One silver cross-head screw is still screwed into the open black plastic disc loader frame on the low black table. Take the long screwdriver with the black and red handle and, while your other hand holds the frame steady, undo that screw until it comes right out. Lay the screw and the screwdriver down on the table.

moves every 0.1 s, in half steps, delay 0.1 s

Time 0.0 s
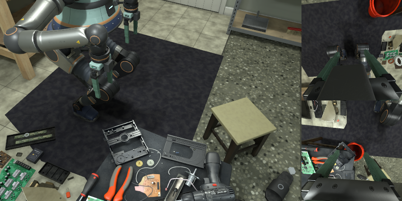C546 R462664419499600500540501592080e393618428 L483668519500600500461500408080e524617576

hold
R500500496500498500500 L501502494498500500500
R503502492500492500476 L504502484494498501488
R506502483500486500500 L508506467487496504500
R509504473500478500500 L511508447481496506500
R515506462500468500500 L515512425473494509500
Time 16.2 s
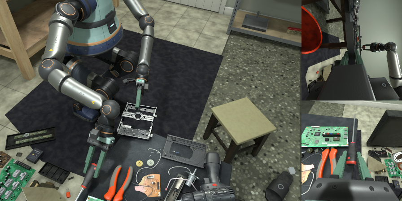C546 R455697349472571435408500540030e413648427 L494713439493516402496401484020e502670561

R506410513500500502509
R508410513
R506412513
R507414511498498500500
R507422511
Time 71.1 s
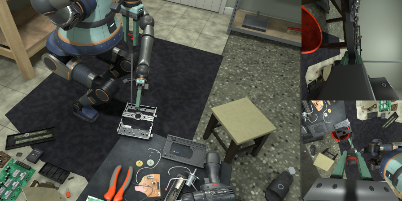C546 R488625441499600499425500566030e421588441 L494713439492516402497401484020e501670560

R500500498500604500500
R500500498500604502500
R500500498500602500500e502502498
R498500498500602500500
R498500498500604500500e498504498
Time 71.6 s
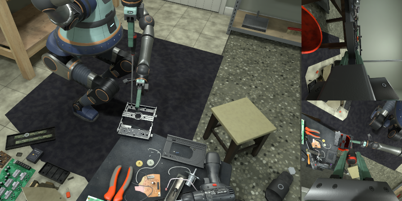C546 R488625441499600500512500599030e421586441 L494713439492516402497401484020e501670560

R498498500500602500500
R498500500500600500500e499506496
R498500500500602500500
R498500498502604500500
R498498500500602500500e497504496
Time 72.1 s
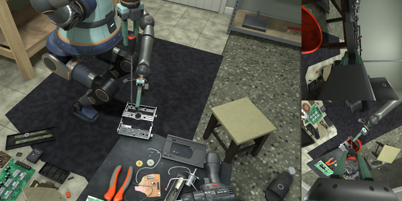C546 R487625440499600501589500546030e420587441 L494713439492516402497401484020e502670560

R498500502500600500500
R498502500500602500500e495506495
R498500502500602500500
R498500502500602500500e494502499
R498498502500602500500
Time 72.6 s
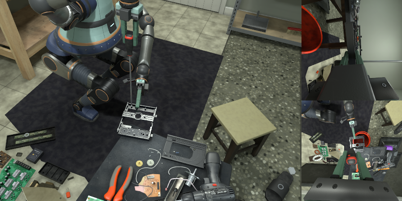C546 R487625440500600501588500453030e419588440 L494714439492516402497401484020e501670560

R498500502500602500500
R498500504500594500500
R500500502500558500500
R500500500500520500500
hold
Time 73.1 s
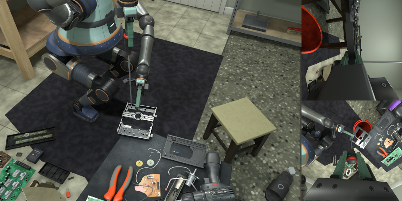C546 R487625441501600500525500403030e418586441 L494713439492516402497401484020e502670560

hold
R500502500
R500506502500496500500
R500506500500478500500
R500504498500456500500
